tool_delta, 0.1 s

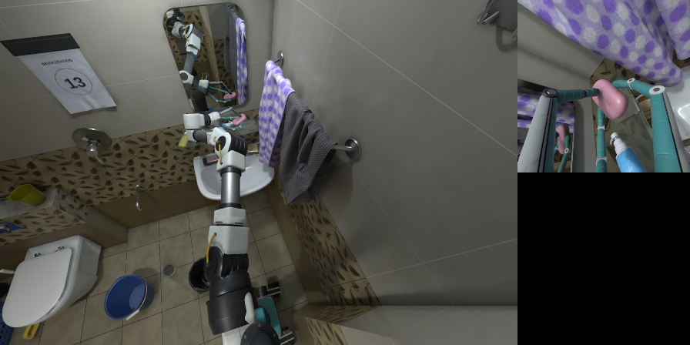R -109 753 904, 75 39 53, -31 92 -24, 40, tips 0 -15 194, 30 9 198, -30 10 198. Base. Head -105 55. Camera 1956, 0 82 57, 100 0 0

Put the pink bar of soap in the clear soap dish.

R494509523500501500485t500501500i463495489m537494489 B500500500 E501500
